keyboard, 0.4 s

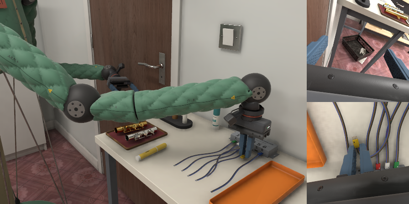R 283 454 735, 0 100 0, -69 0 72, 9. L -135 456 1321, 55 26 -80, -79 -16 -59, 110. Camera 1328, 0 36 93, 100 0 0

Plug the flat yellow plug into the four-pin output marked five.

R> d2 r6 q32 x9
